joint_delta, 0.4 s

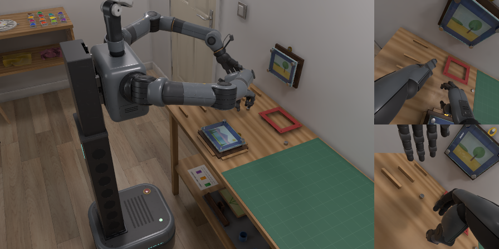R joints 80 57 -86 88 -115 47 -130, 634 -103 897, 0 0 -100, 98 18 0, 45, tips 17 16 123, 26 78 125, 6 78 125, -13 40 67. L joints 83 55 -82 82 -72 46 -84, 626 -21 1029, -9 -86 -50, -65 -33 68, 27, tips 58 -103 74, 33 -140 101, 6 -153 101, -22 -144 97. Torso joints 644. Base. Camera -223 -1243 1867, 34 71 -61, 91 -43 0

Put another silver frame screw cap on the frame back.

R492335522256589459322501t500500500i500500500m500500500r500500500 L500500500500500500500499t500500500i501497496m500501501r500500500 B500500500
